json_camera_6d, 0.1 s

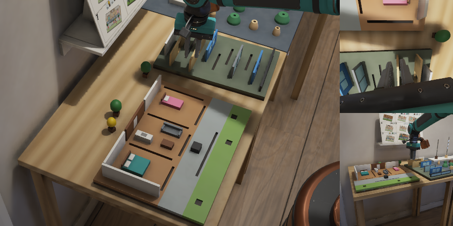R 65 -181 1444, -5 66 75, -98 -16 8, 18. Camera 1830, 5 -66 -75
{"arm": {"position": [0.065, -0.181, 1.444], "rotation": [-0.170, 0.732, -0.660, -0.984, -0.160, 0.076], "gripper": 0.018}}

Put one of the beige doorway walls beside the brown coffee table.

{"arm": {"position": [0.080, -0.211, 1.481], "rotation": [-0.312, 0.708, -0.633, -0.949, -0.267, 0.170], "gripper": 0.018}}
